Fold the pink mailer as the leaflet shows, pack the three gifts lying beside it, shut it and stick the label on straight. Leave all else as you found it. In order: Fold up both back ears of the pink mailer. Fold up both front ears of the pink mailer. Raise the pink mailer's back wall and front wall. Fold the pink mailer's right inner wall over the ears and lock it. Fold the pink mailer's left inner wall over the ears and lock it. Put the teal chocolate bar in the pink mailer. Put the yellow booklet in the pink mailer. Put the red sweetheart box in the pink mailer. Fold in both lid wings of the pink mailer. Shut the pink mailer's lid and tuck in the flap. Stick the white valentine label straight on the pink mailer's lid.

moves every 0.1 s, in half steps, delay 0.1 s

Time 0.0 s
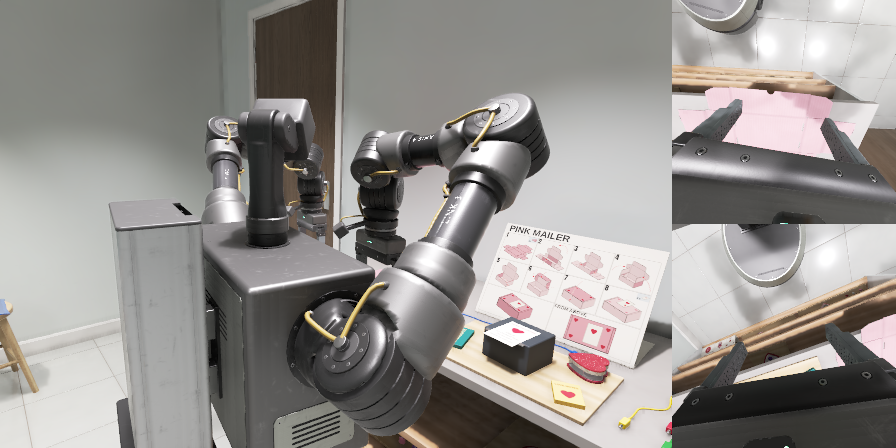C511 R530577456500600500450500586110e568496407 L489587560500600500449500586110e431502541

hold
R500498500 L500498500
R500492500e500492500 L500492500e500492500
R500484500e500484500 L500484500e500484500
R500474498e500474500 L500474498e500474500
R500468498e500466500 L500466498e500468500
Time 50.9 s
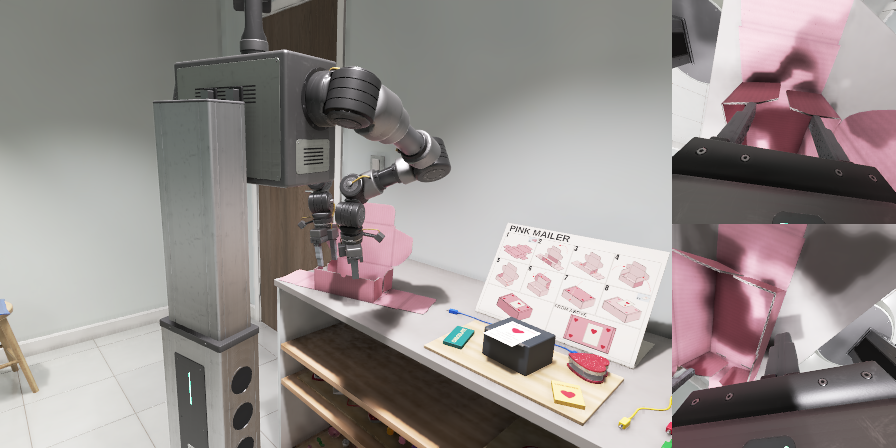C511 R527607565510597520514518403000e575512543 L501610613513599494555497583075e446505634

R577504470488462498500e568470446
R579506471488462498500e562468446
R577508478488462498500
R580512483488462498500
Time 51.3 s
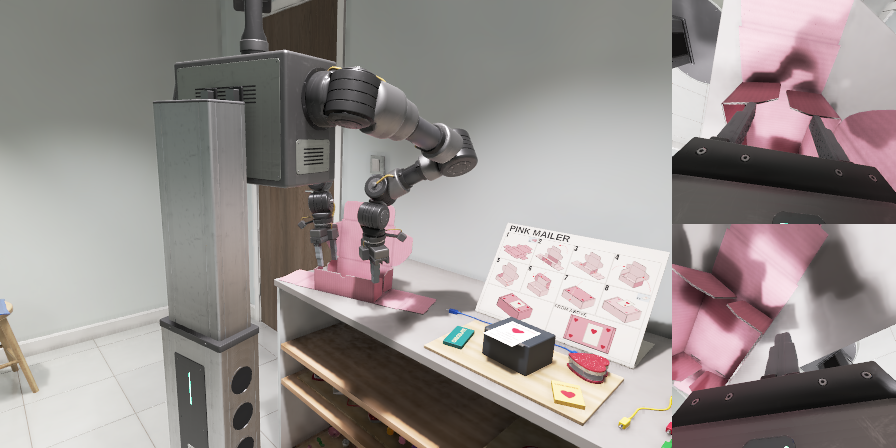C511 R543608559507599515540511409000e588506532 L501610613513599494555497583075e446505634

R580516489490462498500
R582520495490460500500
R580524503490460502500
R580528509492462502500e521498463
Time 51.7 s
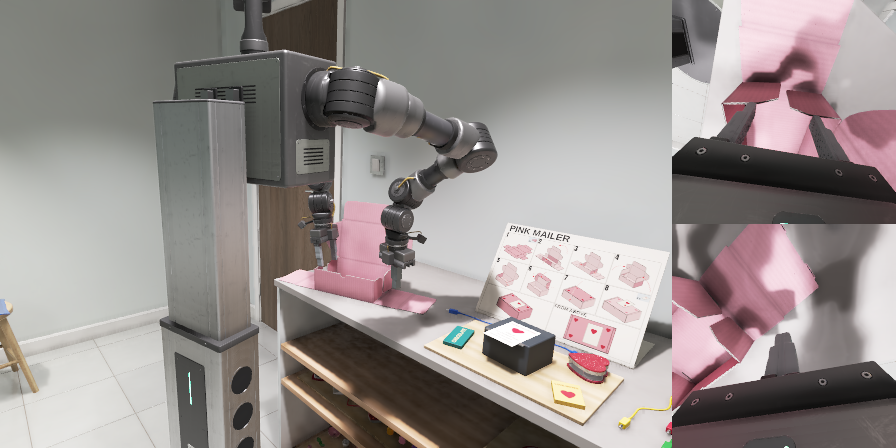C511 R559611557504599509563505422000e595503523 L501610613513599494555497583075e446505634

R582532511492462502500e513510470
R582534511492462502500
R581532515492460502500e502510490
R583532515492460500500e498514494
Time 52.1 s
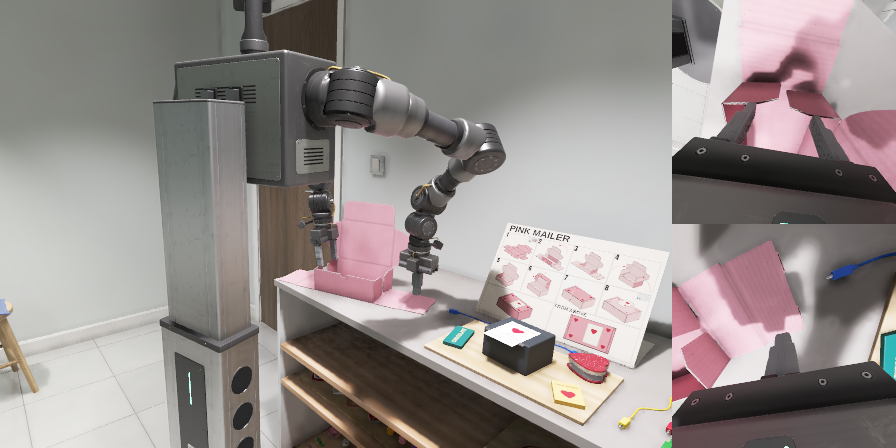C511 R573617558501600505579502439000e597504519 L501610613513599494555498583075e446505634

R578536514492462500500
R554546512494474500500
R526552513496484500500
R508546512e478538513
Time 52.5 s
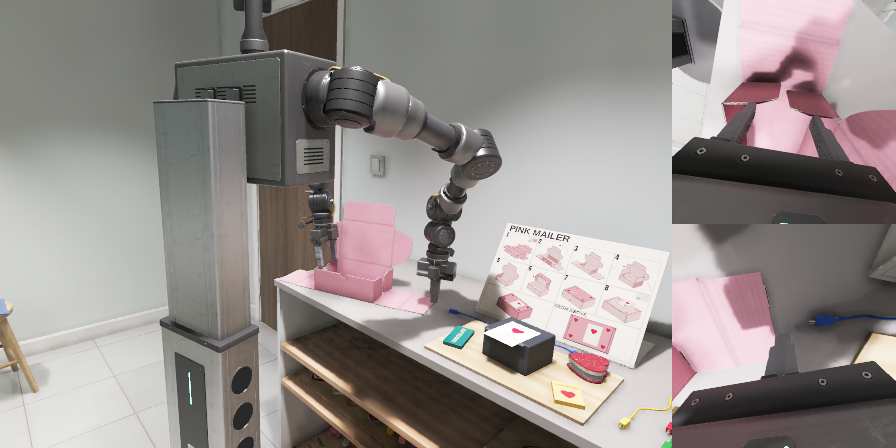C511 R585624560500600501590500457000e595507520 L501610613513599494555498583075e446504634

R502532508
R500518506
hold
hold
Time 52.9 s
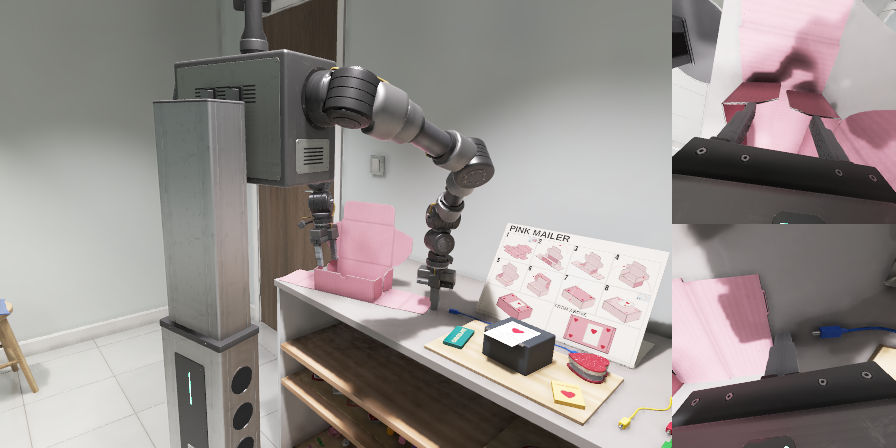C511 R586630560500600500591500459000e592513521 L501610613513599494555498583075e446504634

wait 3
R504506508
R506506510
R504506508
hold
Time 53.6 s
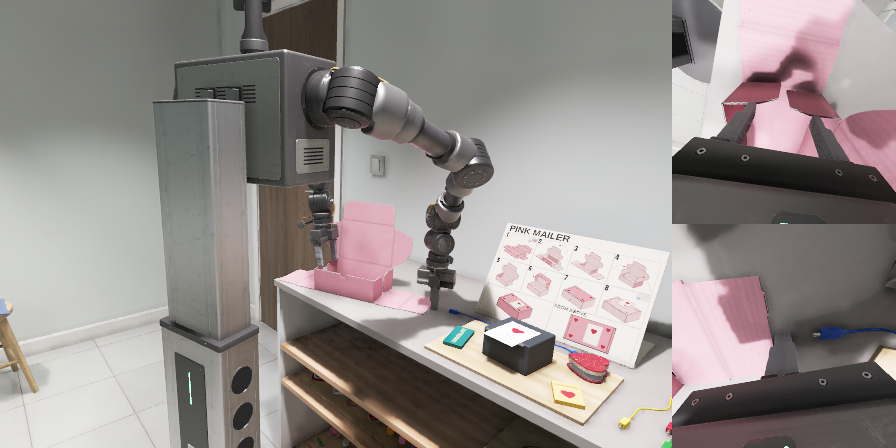C511 R586630561500600500591500459000e592513522 L501610613513599494555498583075e446504634

hold
R502496506
R502484506
R512472512500498500500
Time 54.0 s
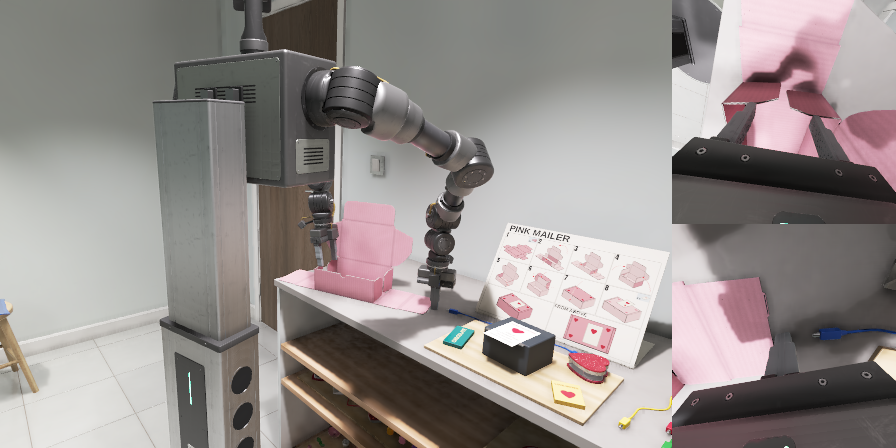C511 R586629561500600500591500459000e592513522 L501610613513599494555498583075e446504634

R521472517500494500500
R515498518
R502528514498498502500
R496536508
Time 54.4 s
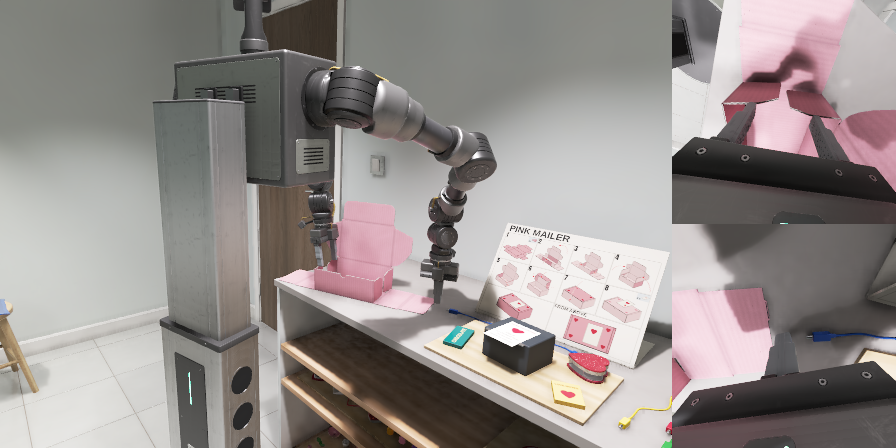C511 R588626563500600501592500462000e593510522 L501610613513599494555498583075e446504634

R500528506
hold
R502508504
hold
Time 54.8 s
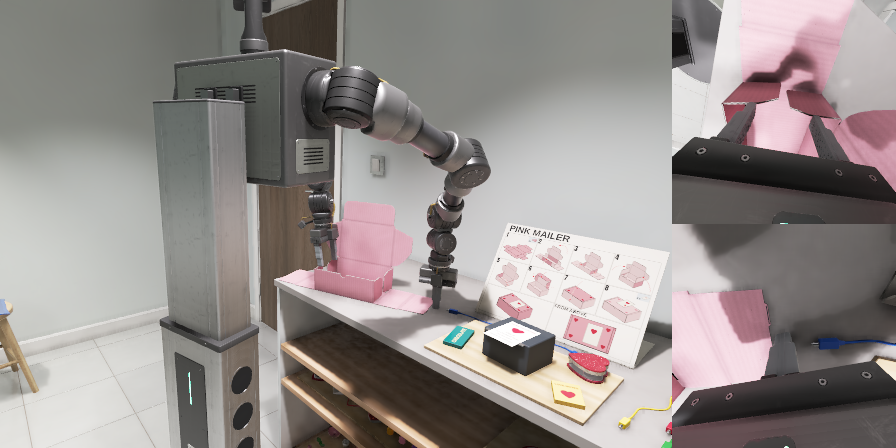C511 R588630563500600500592500462000e590514524 L501610613513599494555498583075e446504634

hold
R498504506500500500500 L494534502496500504493
R496504508
R492502510502500500500
R490502510 L496530502496500502500
hold
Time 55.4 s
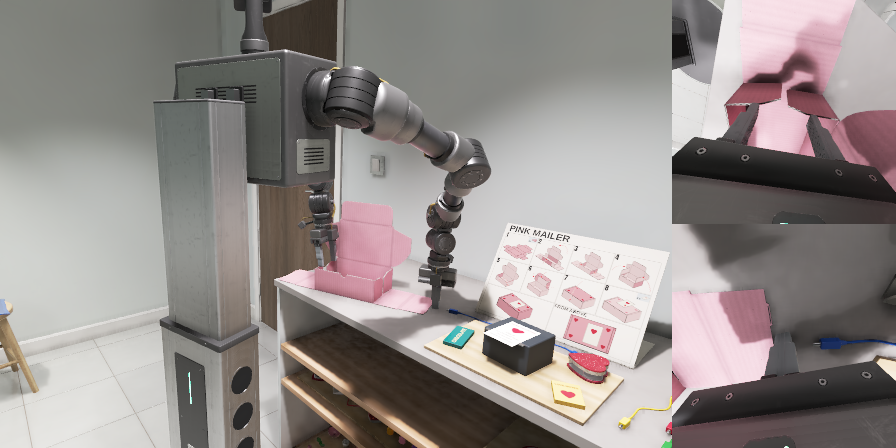C511 R587630564500600501592500462000e591513524 L501611613512599494556498583068e446505634

R500502506500500498500
hold
R500502506500500500500
hold
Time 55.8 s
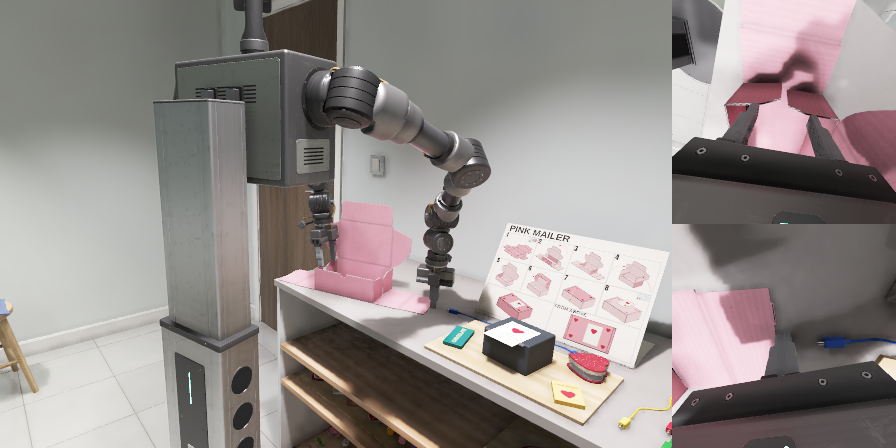C511 R586630564501600502592500461000e591513523 L500611613512599494556498583068e446505634

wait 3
R500500506508500496500
R498496506516500491500
R498492508526500491500
R498490506532502493500
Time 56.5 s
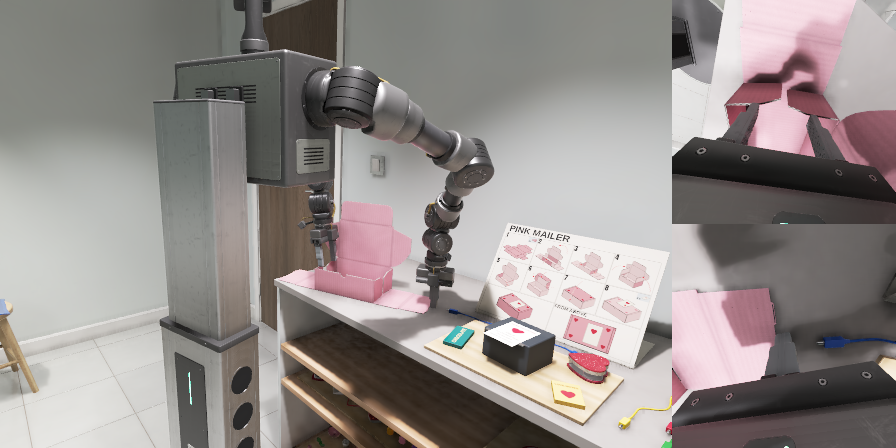C511 R586629564504600507592499461000e593513521 L500611613512599494556498583068e446505634

R496486506534506501500
R494484506532508511500
R494484508529510521500
R492484508525512527500
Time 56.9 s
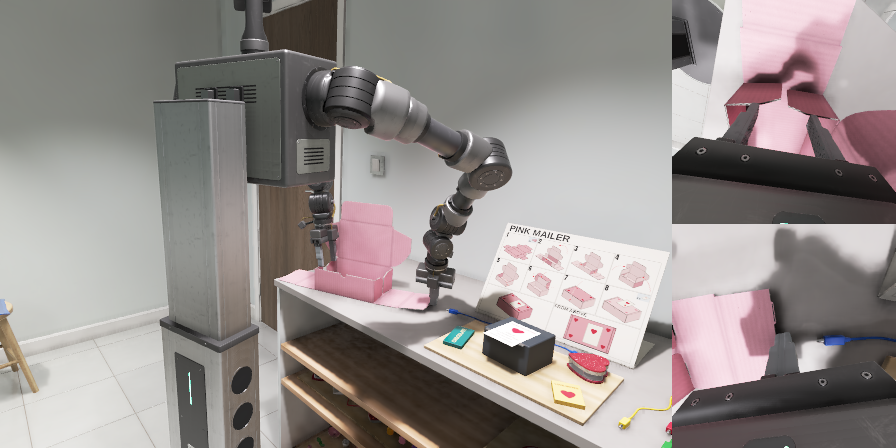C511 R586626565506596528591507459000e599512507 L500611613512599494556498583068e446505634

R492482508521512529500
R490478508517510533500
R490476510517506533500
R488476510517502533500
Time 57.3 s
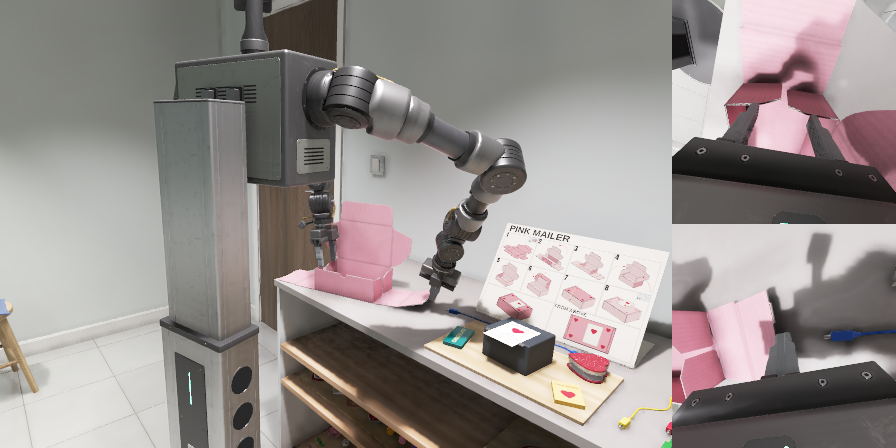C511 R584622565490590543583531454000e602513495 L500611613512599494556498583068e446505634

R486472512517502533500e505498470
R479466517517500531500e505496476
R467456525515500524500
R457450533513502516523
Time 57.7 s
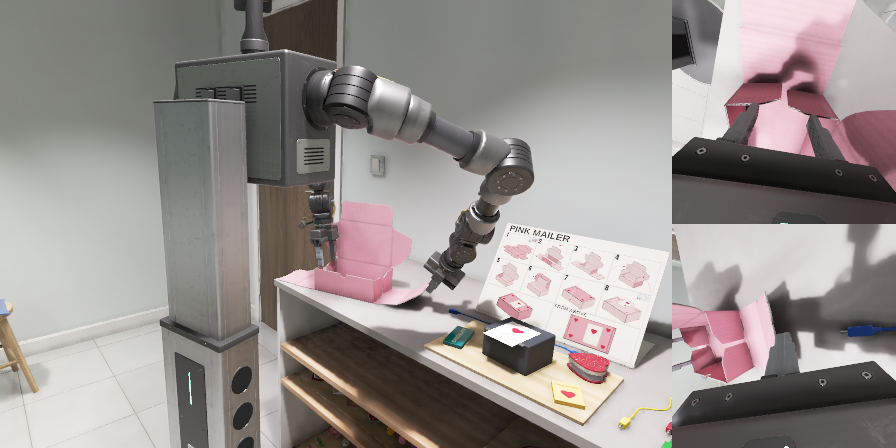C511 R581614567470578555572556459000e604512488 L500611613512599494556498583068e446505634

R455452539508502510500
R459460541504502506540
R459470543504500506532
R453478544504502506537
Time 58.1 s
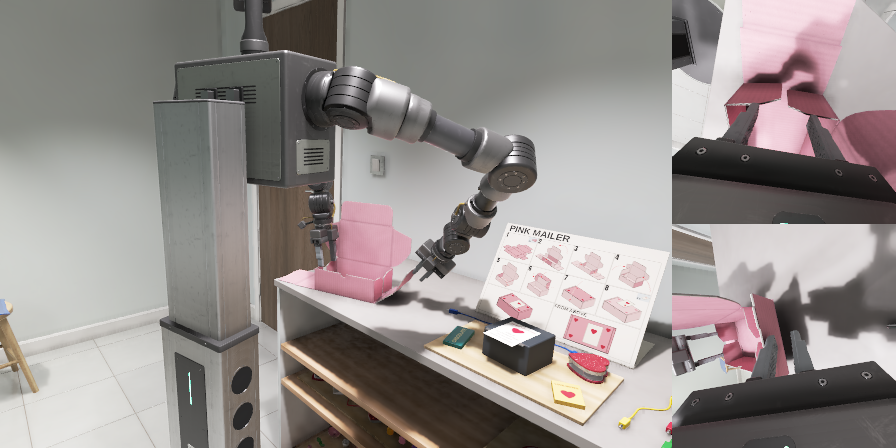C511 R573606573466573560568563462028e604510488 L500611613512599494556498583068e446505634

R443486546506502506500
R434494548506504506500
R429506546506502508500e481528537
R431516544504500508500
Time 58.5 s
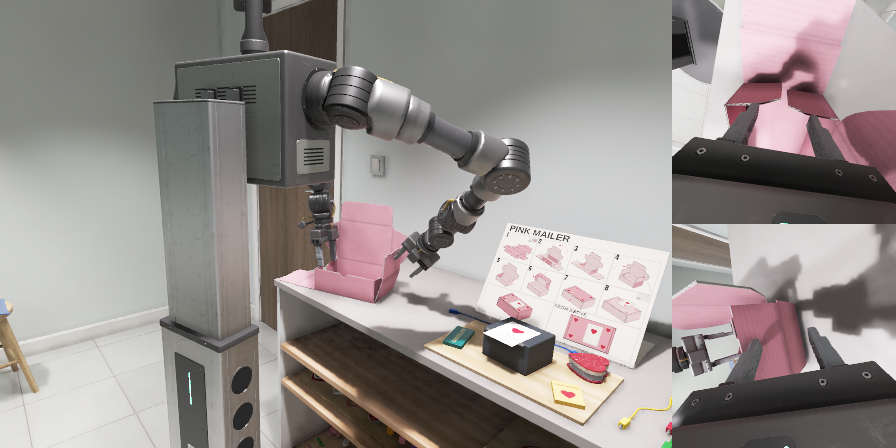C511 R559602582464568564564568463065e602515494 L500611613512599494556499583068e446505634

R441530538502500506500
R451540534502500504500
R467540523
R481534517
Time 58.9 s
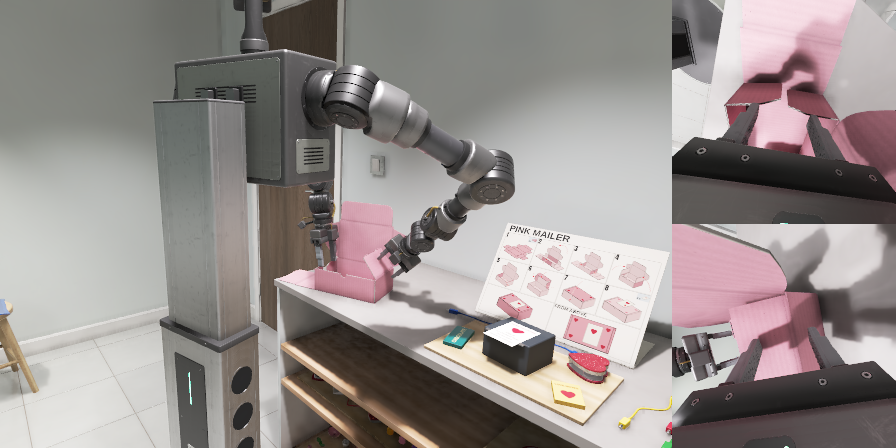C511 R549606588462565565561571465065e597520500 L500611613512599494556498583068e446505634

R492520508
hold
hold
R500508504494500492500
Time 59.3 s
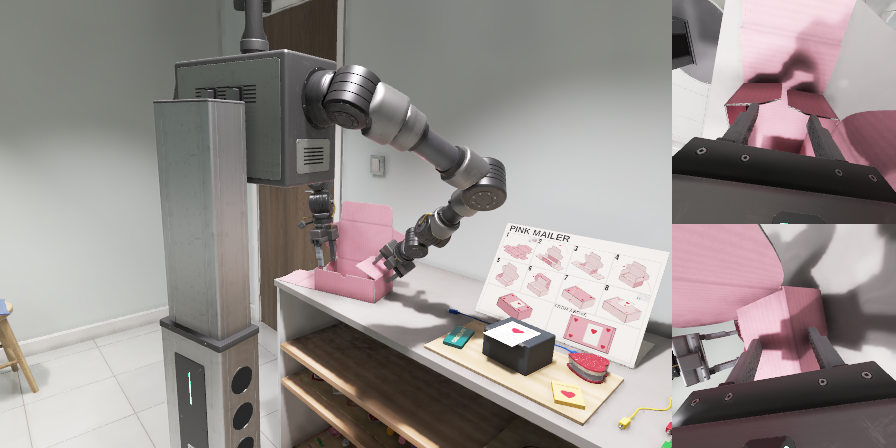C511 R546610590461565566561571466065e595524502 L500611613512599494556499583068e446505634

R500510506489500482500
R498512508483500475500
R496512508481498471500
R496512508479498467500
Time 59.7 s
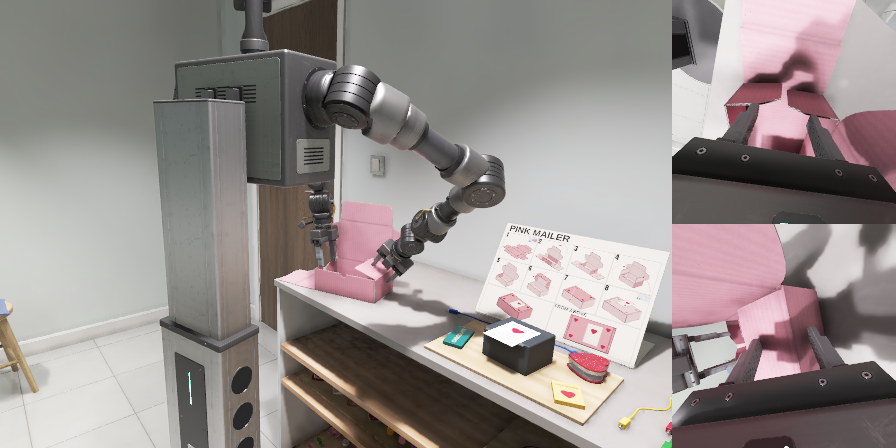C511 R546611590468572562568563461065e595522505 L500611613512599494556498583068e446505634

R496512508479500465496e484478567
R498512508479500465500e478480571
R500514506479500467500e470486571
R502516506479500467500e464488571
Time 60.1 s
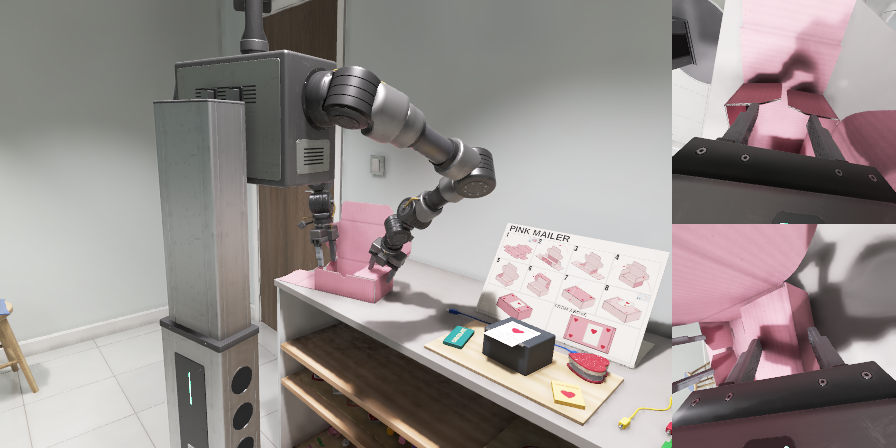C511 R545613590489586550581537454061e591517520 L500611613512599494556499583068e446505634

R504516506479500465493
R504518504479500465500
R506522504481500467488
R510534502485500476500
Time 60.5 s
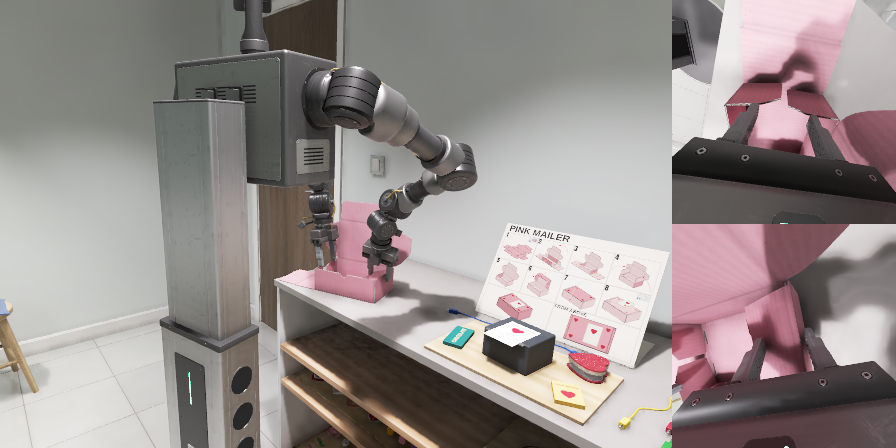C511 R545615590507592539586514451054e584517531 L500611613512599494556498583068e446505634

R508548504492500486490
R510552502496500494494
R506544502498500500497
R514528496
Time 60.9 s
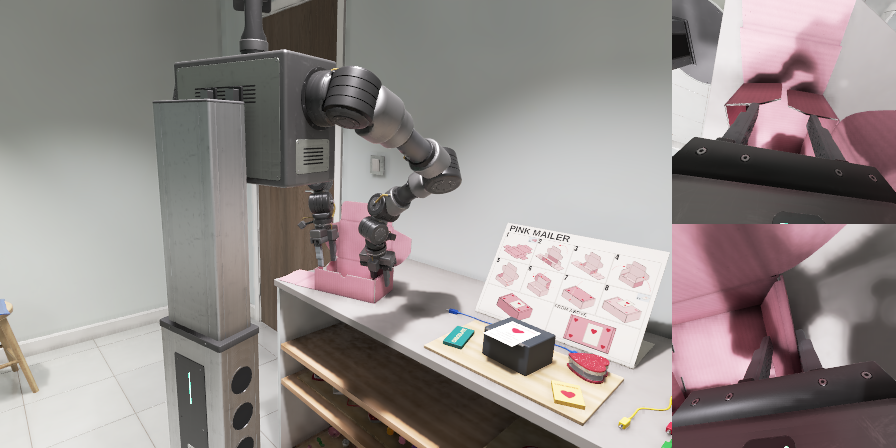C511 R547622589519592533587499451033e576521536 L500611613512599494556498583068e446505634

R522512491500500502484
R522502493
R520500493498500498490
R518498495496500494490
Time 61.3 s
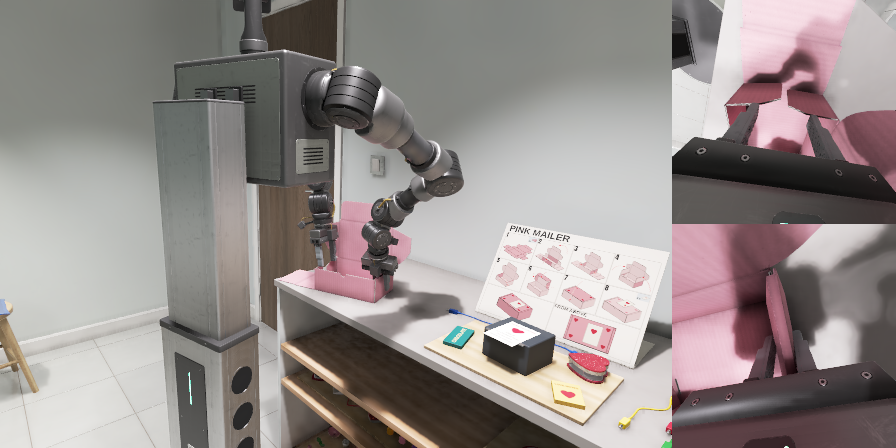C511 R548623589516593534587503451023e579521534 L500611613513599493556498583068e446505634

R518498495496500494490
R516500495496500494490
R516506495496500494491
R514514498496500492491
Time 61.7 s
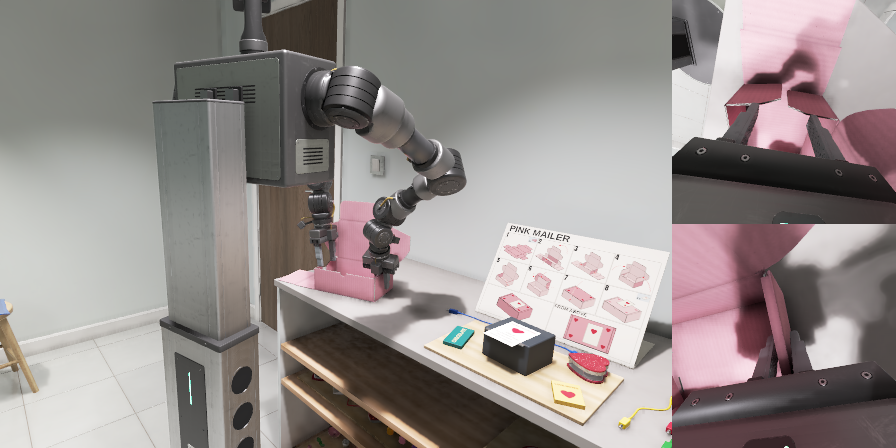C511 R548622589515593534587504451018e580520533 L500611613512599494556498583068e446505634

R514522498
R512528500
R512534498
R512540498
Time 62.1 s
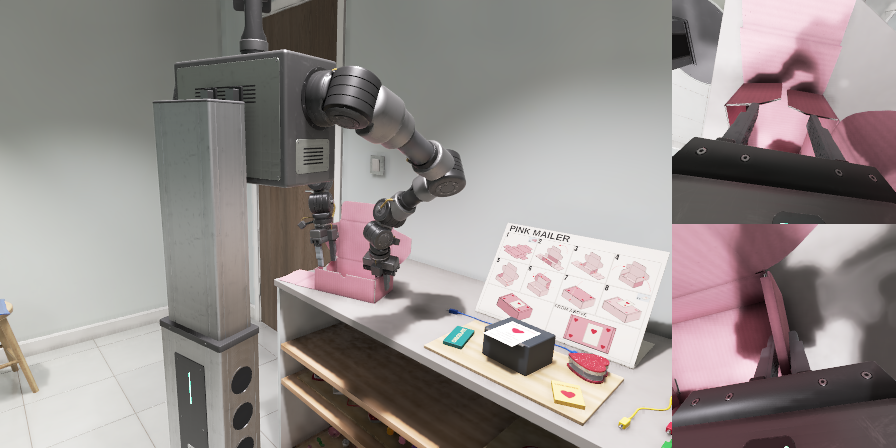C511 R549623588516593534587503451015e579521533 L500611613512599494556498583068e446505634

R512546498
R512548498
R512548500
hold
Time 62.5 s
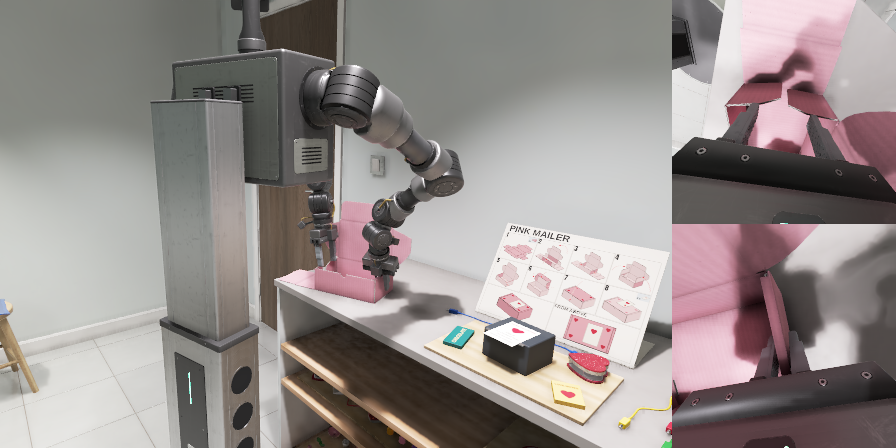C511 R549623588517592535587502451015e579521534 L500611613512599494556498583068e446505634

R512548498
hold
R512544498
R512536500
R512528500
R512518500
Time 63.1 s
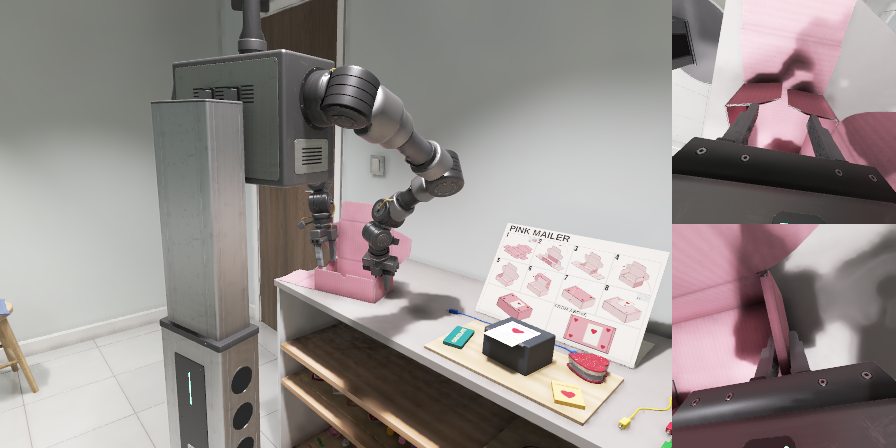C511 R549623588518592535587502451015e579521534 L500611613512599493556499583068e446505634

R510514500494500498510
R510514500494500498508
hold
hold
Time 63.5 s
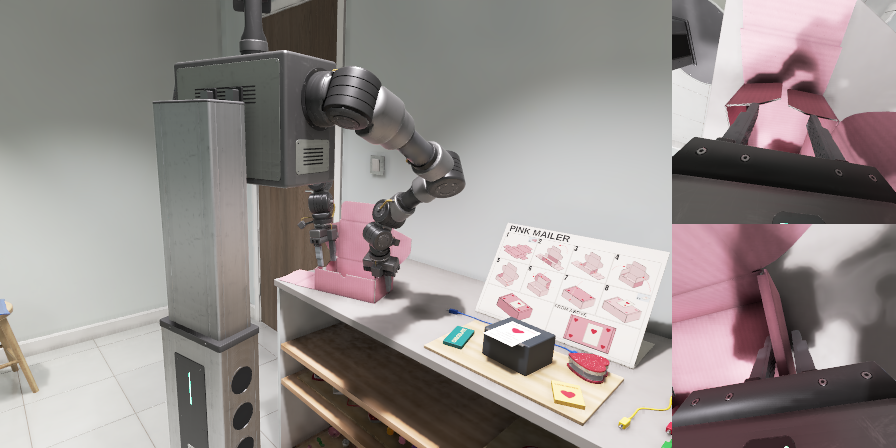C511 R549625588518593534587501451024e579522533 L500611613512599493556499583068e446505634

R506502504498500498494
R506498504
R510492502500500498494
R510490502
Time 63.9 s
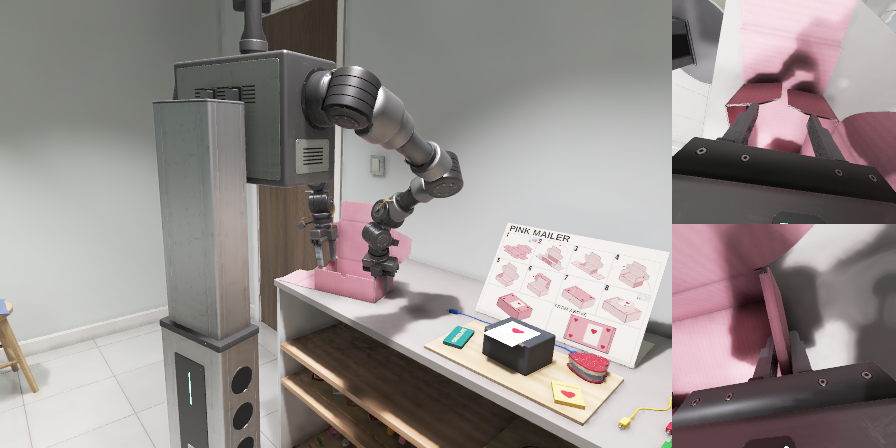C511 R549624588518593533587501451017e578522534 L500611613512599493556499583068e446505634

R510494502498500498493e502488506
hold
R508498502
hold
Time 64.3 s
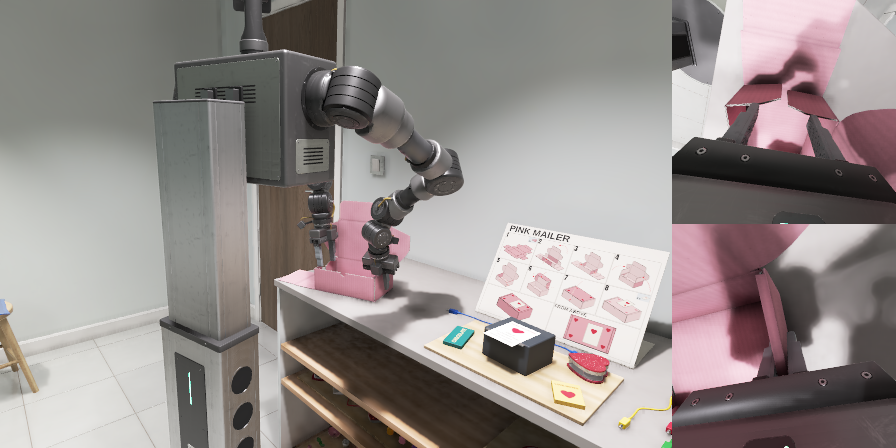C511 R549623588519593533587499451010e578520535 L500611613512599494555499583068e446505634

R508504502
R508512502
R506520502
R506528502
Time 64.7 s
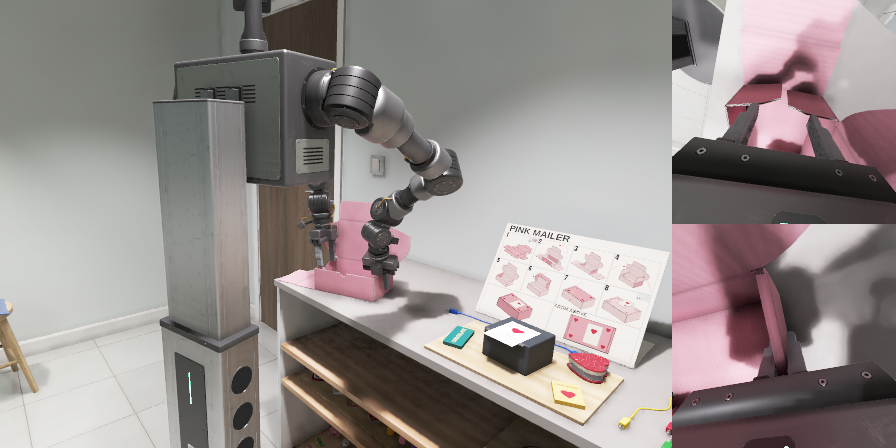C511 R549624588519593533587500451010e578521534 L500611613512599494555499583068e446505634

R506530502
R506534502
R506538502
hold
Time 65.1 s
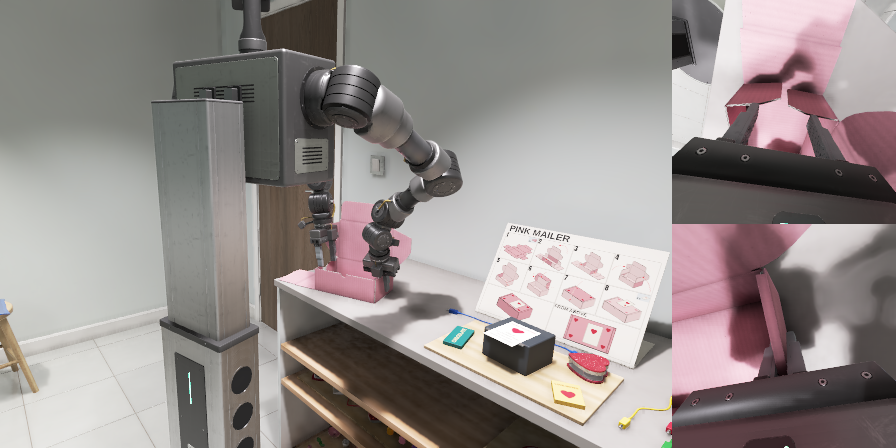C511 R549625588519593533587500451009e578521534 L500611613512599494556498583068e446505634

hold
R504530502
R506522502
R504514502
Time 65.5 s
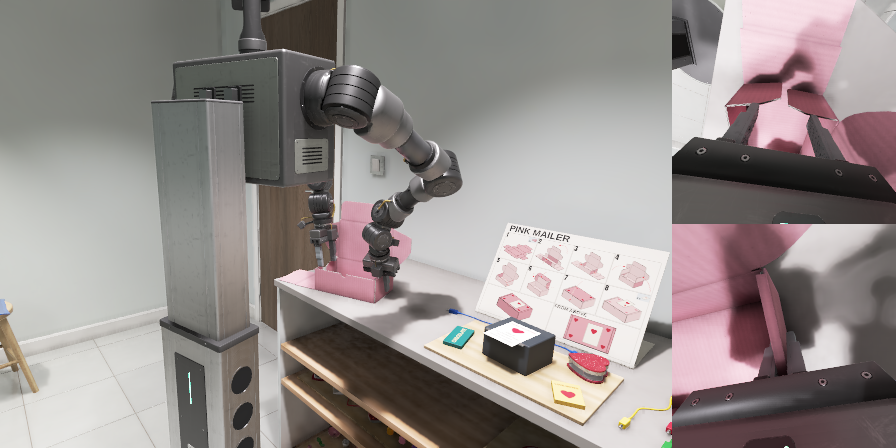C511 R550625588519593533587500451009e578522535 L500611613512599494556499583068e446505634

R504506502500500502513
hold
R504504504
R502500506
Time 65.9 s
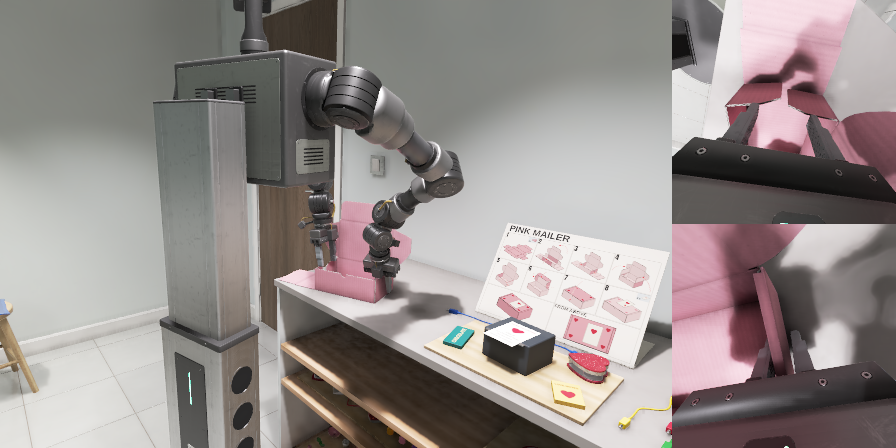C511 R550625588518593533587500451022e578522534 L500611613512599494556499583068e446505634

R502500506500500500495
R500498506
R500494504498500500494
R502490504
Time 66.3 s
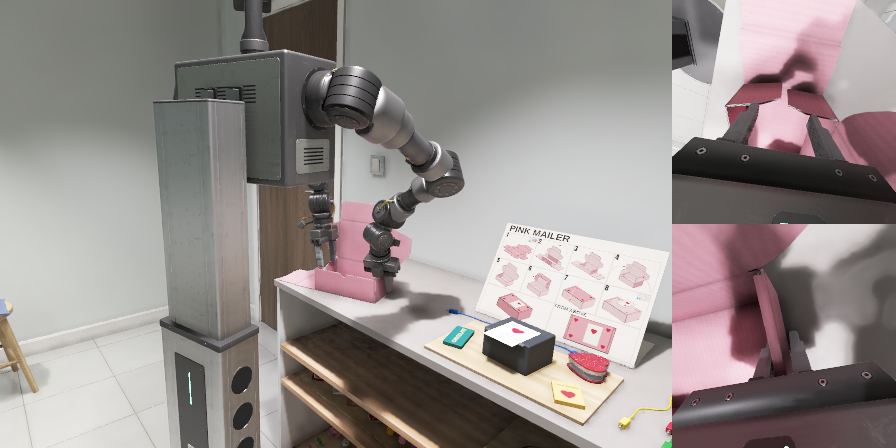C511 R550624588518593533587500451012e578521534 L500611613512599494556499583068e446505634

R504490504
R504496504500500500500
hold
hold
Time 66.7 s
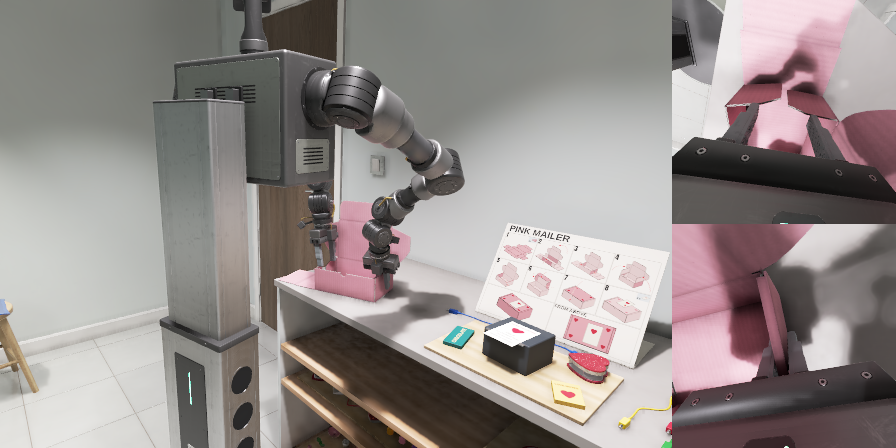C511 R549622588519593533587500451012e579520534 L500611613512599494556499583068e446505634

R504502502500500500496
hold
hold
R506504502
hold
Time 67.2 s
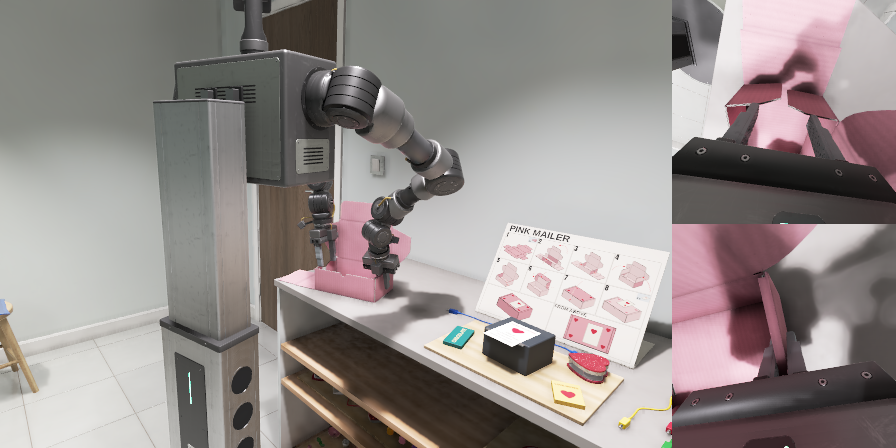C511 R549622588519592533587499451009e579520535 L500611613512599494556499583068e446505634

R506510502
R504520502
R504528502
R504534502
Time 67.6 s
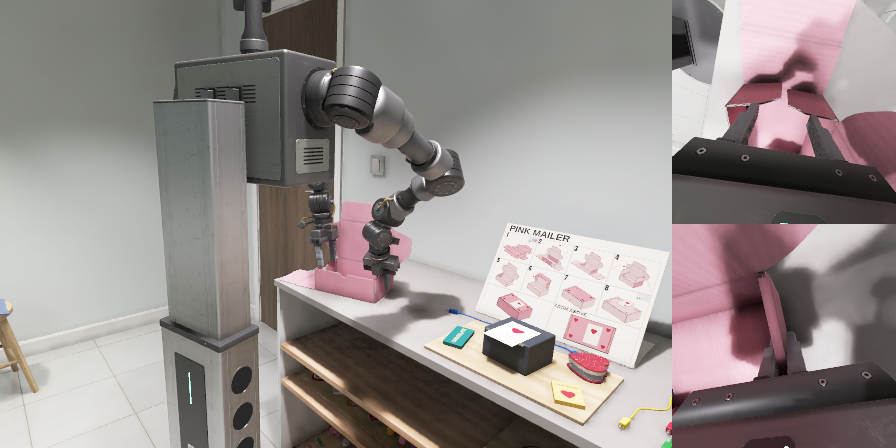C511 R550623588519592533587500451009e579521534 L500611613512599494556499583068e446505634

R504542502
R504548502
hold
hold
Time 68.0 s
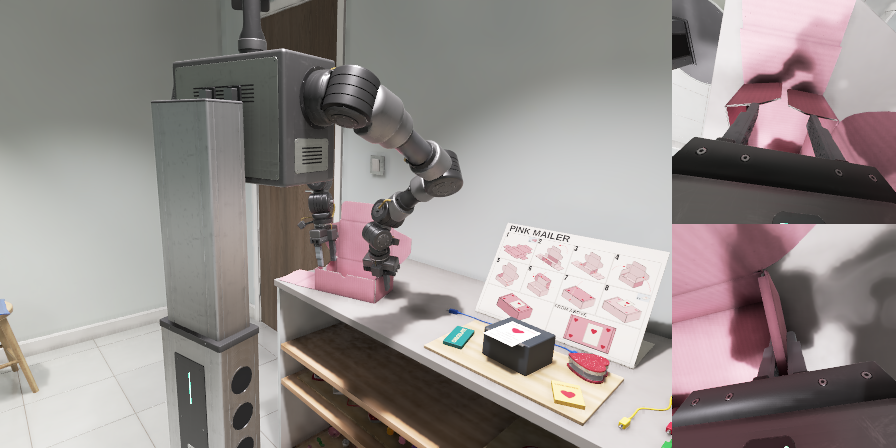C511 R550624588519592534587500451010e578521534 L500611613512599494556499583068e446505634

hold
R504536502 L506526498
R504532502 L514520494498500502497
R504528502 L512498494498502500500
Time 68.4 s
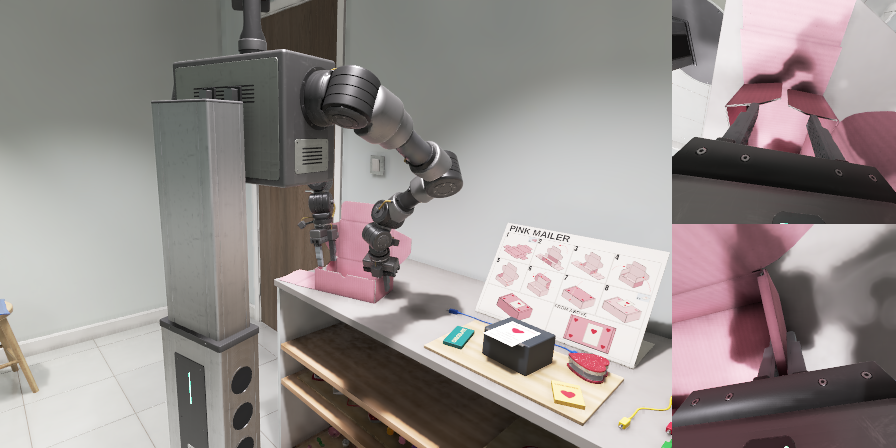C511 R550625588519592534587500451009e578522534 L501611612512599494556499583068e447505633

R504524502 L502478498498508498475
L476472511500520496500
L451480522502532496473
L437494526504538494500e445474528
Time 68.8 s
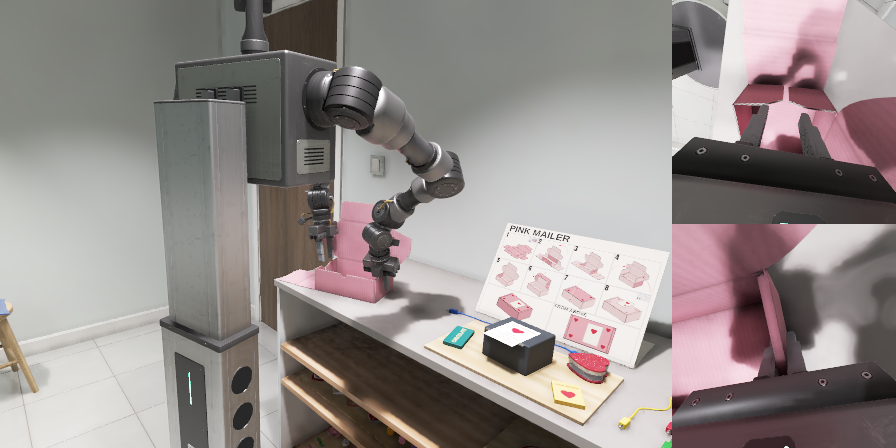C511 R550625588519592534587500451009e578522534 L498607613512599493563498577036e445502636

L439500526504538494472
L447506526504538496500
L453508526504538498500e452500514
L457512525504540500500e458508509
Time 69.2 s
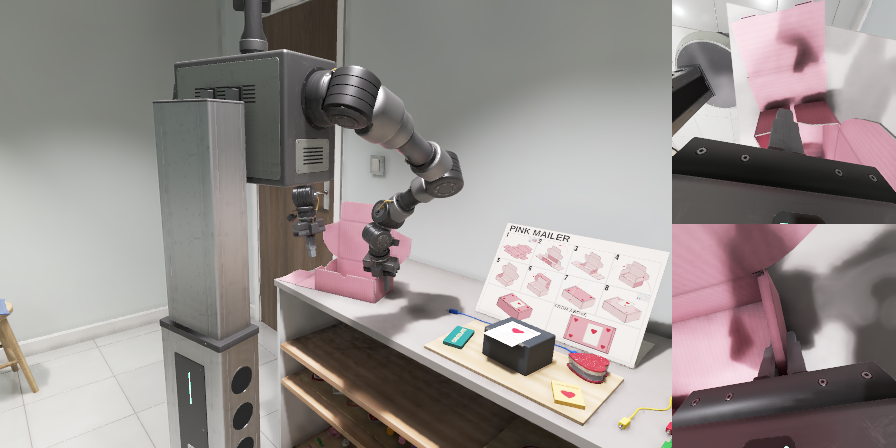C511 R550625588519592534587500451009e578522534 L486606617514599492582493557000e434498641

L461516525504540500500e464508507
L465518523504540502500e468516503
L469520523504540502500e476516501
L473522525504540504500e486508500
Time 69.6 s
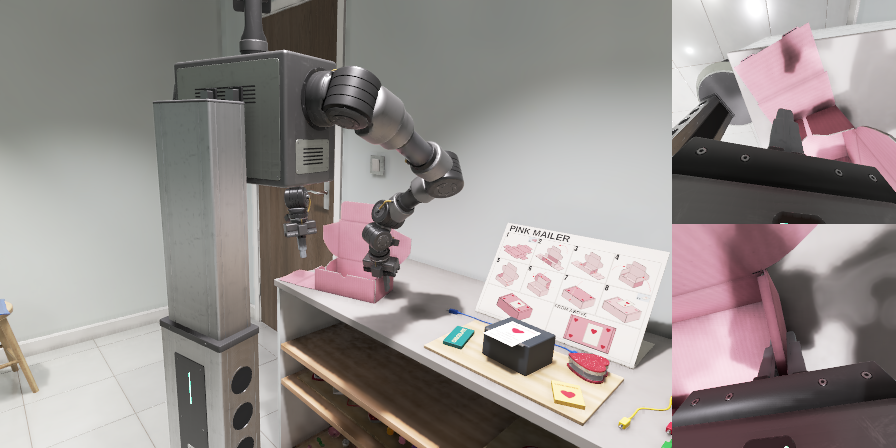C511 R550625588519592534587500451009e578522534 L477609621512599492594492532000e426499642

L477522525506540504500e492512498
L477524523506540504500e486516498
L477524523506540504500
L477522525504540502500
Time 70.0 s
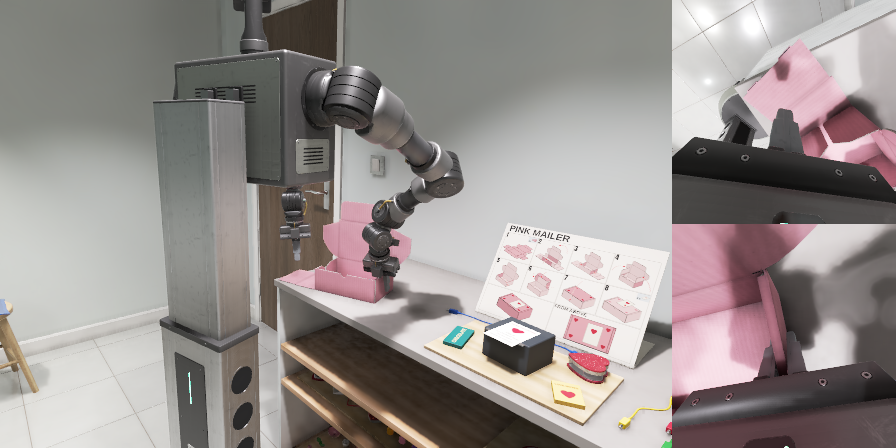C511 R550625588519592534587500451009e578522534 L471613625507599493600493504000e423502642

L479522525504540502500e486514498
L475524525506538504500e486518496
L475524523506538504500e492510498
L477522525506540504500e490510498
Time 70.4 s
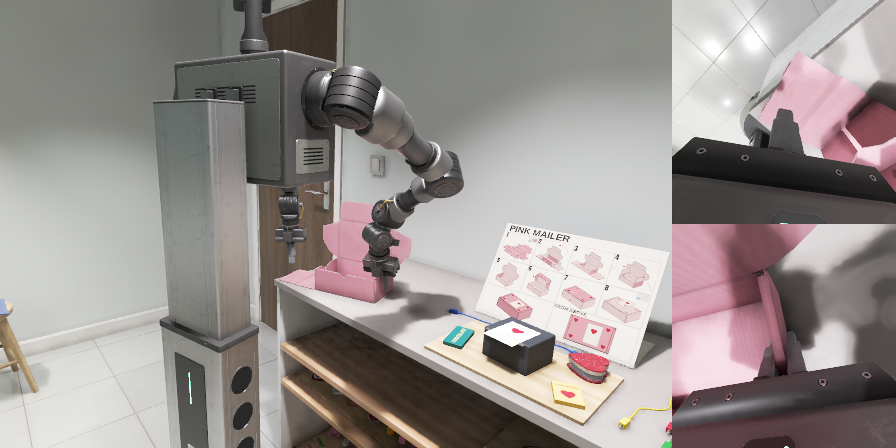C511 R550625588519592534587500451009e578522534 L466617630504600495597495477000e420504642

L479524525506540504500e488516496
L477524525506540504500
L479528523504538504500
L489538516504528502500e500524492
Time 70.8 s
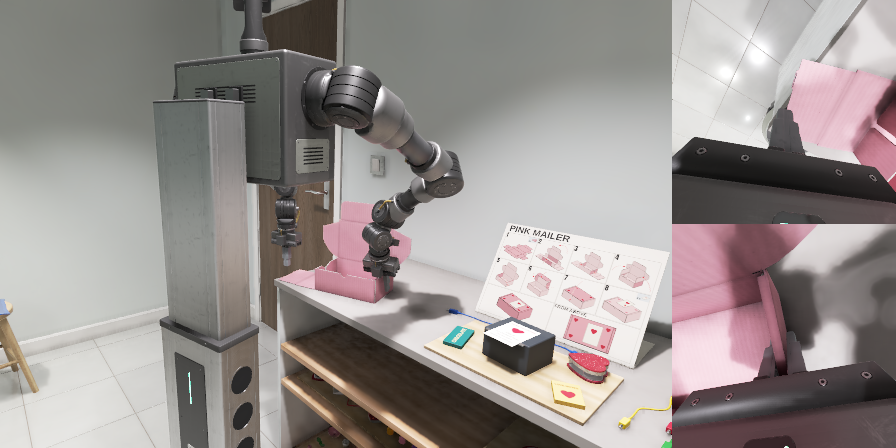C511 R550625588519592534587500451009e578522534 L461621634501600499587499451000e419506641

L498548508502518502500e500542486
L504544504
L504534502
L504518502
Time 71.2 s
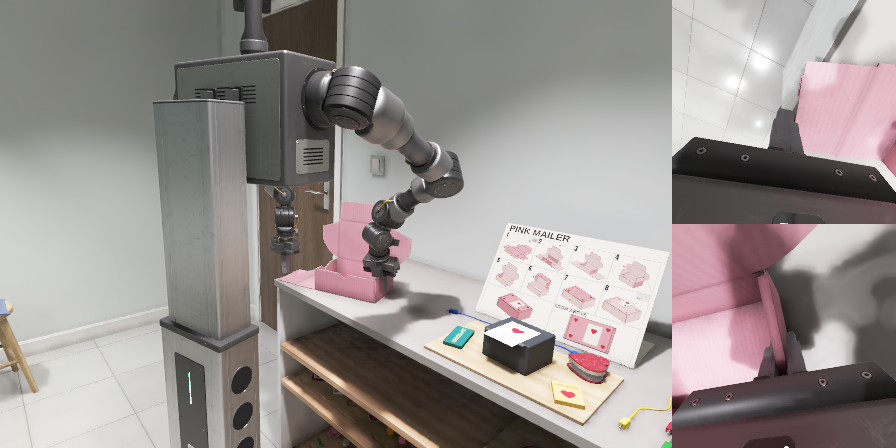C511 R550625588519592534587500451009e578522534 L460629635500600500581500441000e420514639

hold
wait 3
L504504506
L506504508
hold
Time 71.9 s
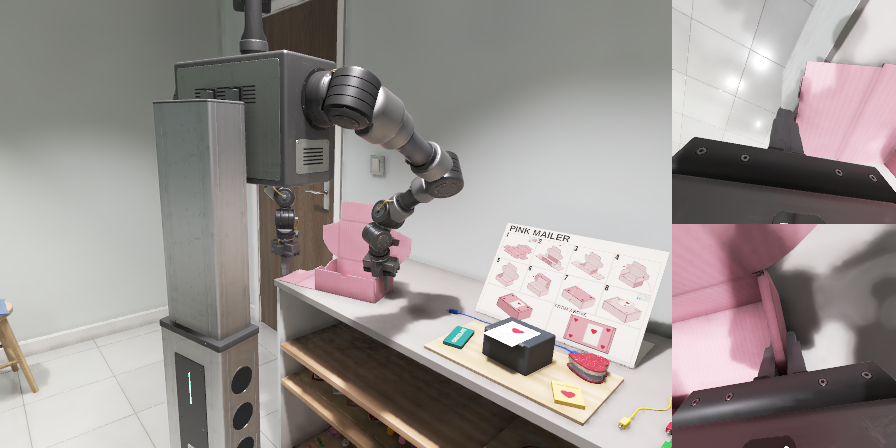C511 R550625588519592534587500451009e578522534 L460630635500600500581500441000e420514638

hold
hold
L508502502500500500500
L514502498
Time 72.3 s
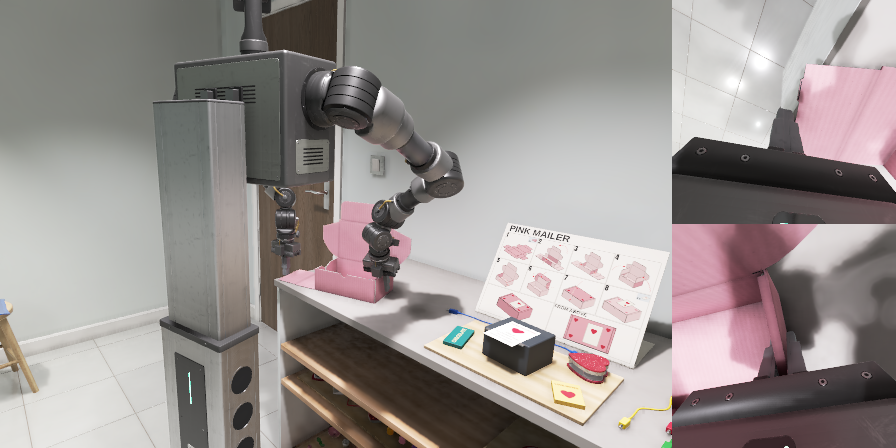C511 R550625588519592534587500451009e578522534 L460630635500600500581500441000e420514638

L516500495502500498500
L514500498
L512500498
L512500498500500498500
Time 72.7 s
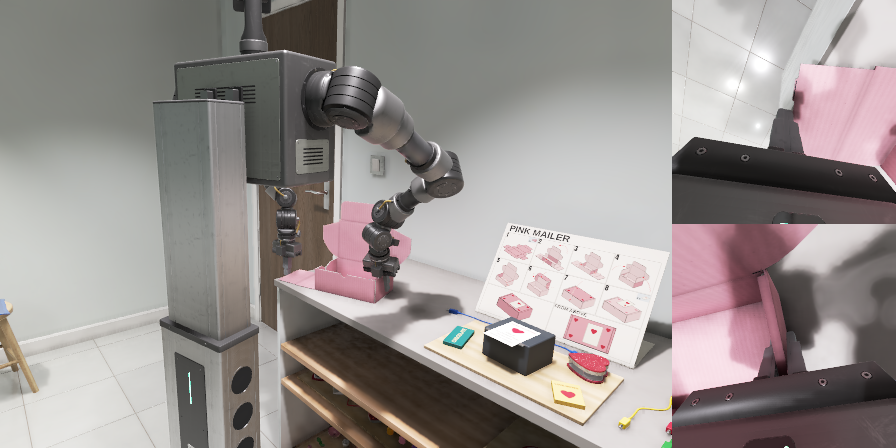C511 R550625588519592534587500451009e578522534 L461630635500600502581501441000e421514638

L512498498506500494500
L512494498514500490500
L514490498521500481500
L514484498523498475500
